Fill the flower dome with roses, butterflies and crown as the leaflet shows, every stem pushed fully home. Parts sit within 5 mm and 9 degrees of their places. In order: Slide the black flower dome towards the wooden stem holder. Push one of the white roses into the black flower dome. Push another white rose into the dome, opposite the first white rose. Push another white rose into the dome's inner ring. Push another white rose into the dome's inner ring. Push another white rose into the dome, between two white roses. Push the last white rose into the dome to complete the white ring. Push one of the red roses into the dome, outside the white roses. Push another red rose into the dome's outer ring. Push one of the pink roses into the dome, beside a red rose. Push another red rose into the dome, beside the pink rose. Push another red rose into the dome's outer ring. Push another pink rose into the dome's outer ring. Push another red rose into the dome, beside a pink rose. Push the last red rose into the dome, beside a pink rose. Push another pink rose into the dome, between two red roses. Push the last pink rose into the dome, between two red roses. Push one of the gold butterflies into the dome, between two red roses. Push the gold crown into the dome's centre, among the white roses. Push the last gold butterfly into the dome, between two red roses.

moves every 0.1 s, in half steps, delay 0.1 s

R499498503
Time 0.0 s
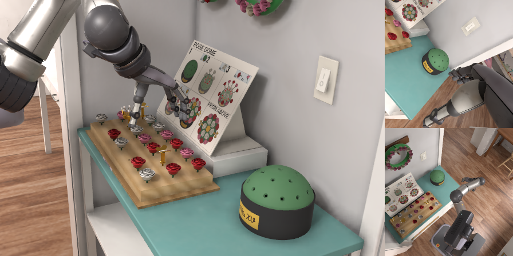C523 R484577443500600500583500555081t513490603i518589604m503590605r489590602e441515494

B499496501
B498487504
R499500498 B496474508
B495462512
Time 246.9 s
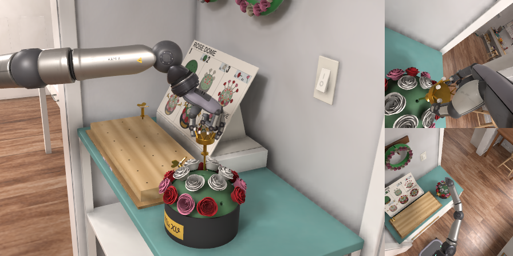C523 R510603484498600502598502479028t513509605i513562605m505538553r491536547e413567488

R497504503499500503500
R497508503497500503500
R496510502
R496510502
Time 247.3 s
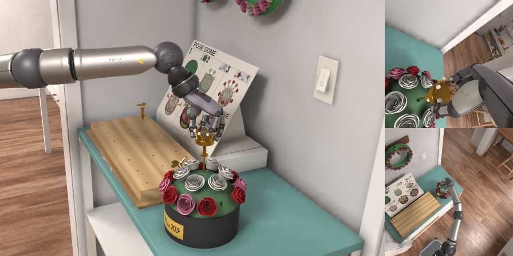C523 R510604485497600501598503479028t513509605i513562605m505538553r491536547e414567488

R496512502
R496512502
R496512502e502514495
R498510501
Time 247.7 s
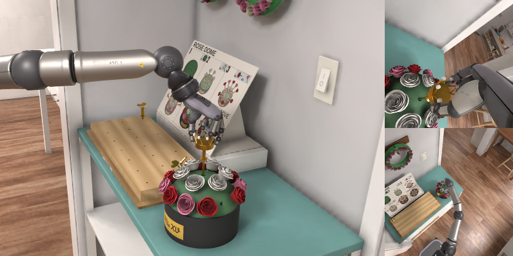C523 R510606485497600500598503479028t513509605i513562605m505538553r491536547e414568488

R498512501
R498510501
R497512503
R496512502
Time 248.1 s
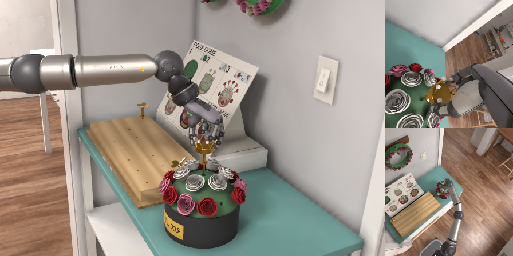C523 R510609484497600500598503479028t513509605i513562605m505538553r491536547e414570487

R496512502
R496510502
R497510503
R496510502
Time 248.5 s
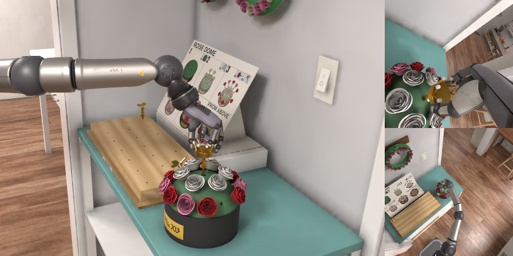C523 R510611485497600500598503479028t513509605i513563605m505538553r491536547e413571486

R498512501
R498512501
R498512501
R496512502t500513498
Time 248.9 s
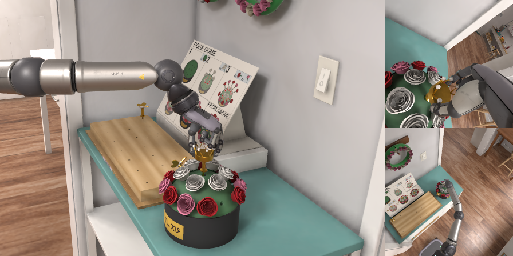C523 R510614485497600501598503479028t513509605i513562605m505538553r491536547e414571486

R496512502
R496512502
R496510502
R496510502
